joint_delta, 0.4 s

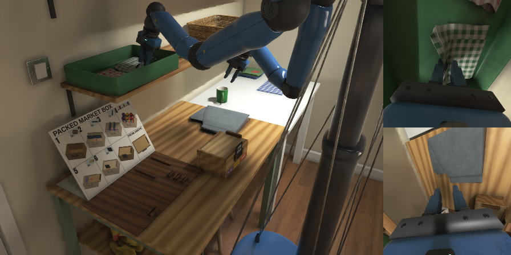R joints 27 1 122 11 -101 -113, 463 -363 296, 40 1 -91, -91 0 -40, 30. L joints -22 53 63 -8 -97 -70, 725 -18 429, 35 0 -94, 94 0 35, 20. Torso joints 836. Base. Camera -127 995 815, 45 -75 -48, -86 -52 0

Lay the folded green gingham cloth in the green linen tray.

L496478539491501500509 B500500500
